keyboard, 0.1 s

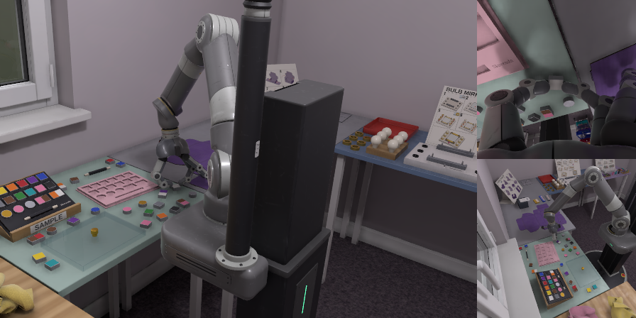R -167 740 1495, 14 98 -13, 88 -6 47, 19, tips 0 -24 158, 30 119 162, 0 19 160, -30 119 162. Base. Camera 756, 3 39 92, 100 -7 0

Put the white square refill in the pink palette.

> a5 r5 x3
